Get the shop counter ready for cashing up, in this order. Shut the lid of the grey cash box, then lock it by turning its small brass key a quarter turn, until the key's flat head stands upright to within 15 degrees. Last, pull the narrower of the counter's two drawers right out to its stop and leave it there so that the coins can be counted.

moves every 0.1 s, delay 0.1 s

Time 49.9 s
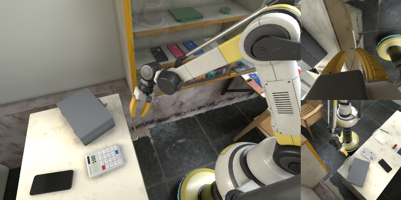C551 R484677359474593473589534531031e564551329

R500521500e500521500
R500520500e500521500
R500522500e499522501
R499522500e500522500
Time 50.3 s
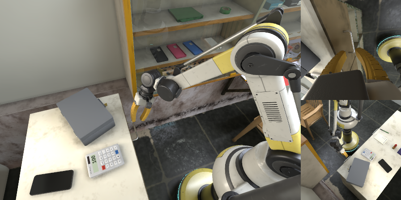C551 R484687359474593473589534531031e564560329

R500521500e500521500
R500518500e501520500
R500513501e503517498
R500507500
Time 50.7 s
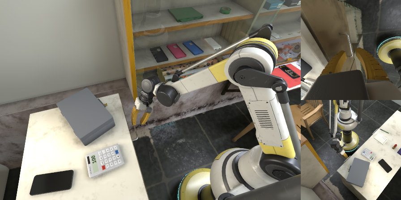C551 R484694359474593473589534531031e564567329

hold
hold
hold
hold
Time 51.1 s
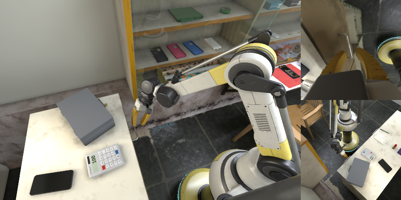C551 R484696359474593473589534531031e565569329

R499505499
R497510497
R495516495
R493519494
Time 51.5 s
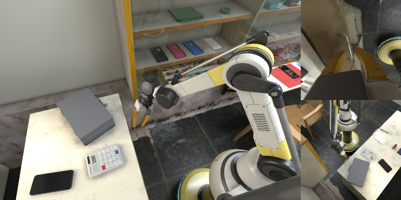C551 R483699358474593473589534531031e562571330

R493521494
R493521494
R495517495
R496512496
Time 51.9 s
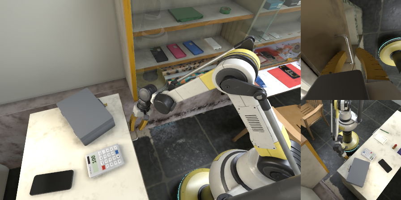C551 R480708355474593473589534531031e557576331

R498507498
hold
hold
R500499500500500500469
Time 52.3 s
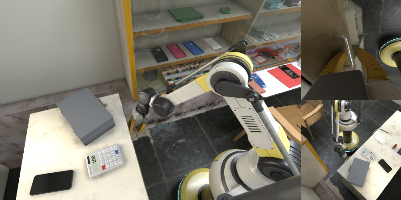C551 R479710354474593473589534531031e556578332

hold
hold
hold
hold
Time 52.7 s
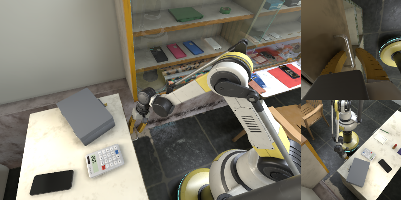C551 R479710354474593473589534531029e556578332

hold
hold
hold
R504498502
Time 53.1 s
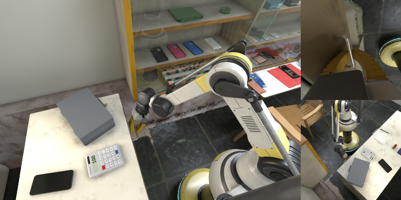C551 R479711354474593473589534531003e556578332

R511498504
R522497508
R535497512
R544497515
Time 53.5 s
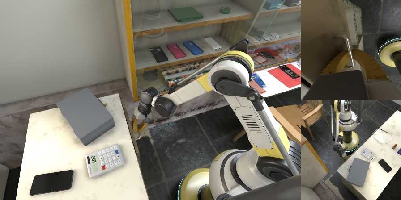C551 R486711357473593473589534531002e559576333

R548497517
R550497517
R551497517
R550497517
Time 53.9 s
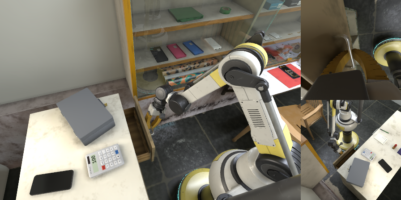C551 R503711363473592473589535531002e565573337

R551497517
R550497517
R548497516
R544497515
